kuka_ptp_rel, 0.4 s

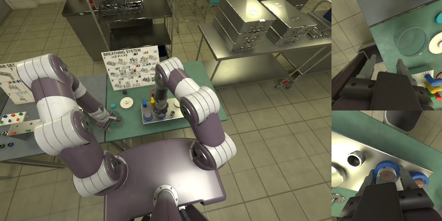R joints -20 50 31 89 1 10 166, 412 -60 69, 1 1 -100, -54 84 0, 65. L joints 13 37 21 119 3 3 43, 354 259 143, 1 0 -100, 87 -50 1, 60. Torso joints 852. Base. Camera 7 -11 889, 46 -9 -88, -20 -98 0

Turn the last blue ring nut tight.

R: PTP_REL {A1 0.13, A2 -0.04, A3 0.04, A4 0.06, A5 -0.04, A6 -0.03, A7 -0.02}
R: GRIP(78.3)
